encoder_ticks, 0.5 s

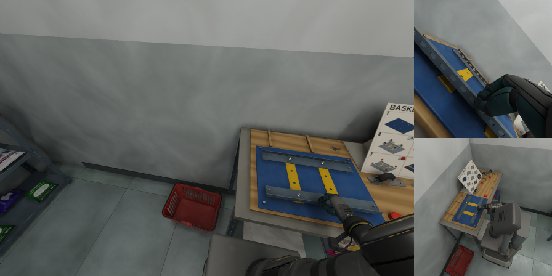R joints 66 2 -1 147 90 57 -146, 326 -190 930, 43 1 -90, 90 10 43, 0, tips 13 38 104, 20 46 105, 5 45 106. Torso joints 521. Base. Head 11 45. Camera 19 174 1496, 69 14 -71, 19 -98 0
2798,2071,2037,3716,3070,2699,387,0,13,38,104,20,46,105,5,45,106,521,0,0,2048,2175,2560

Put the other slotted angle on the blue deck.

2794,2081,2039,3717,3075,2683,377,0,19,80,70,13,17,86,1,17,80,521,0,0,2048,2175,2560
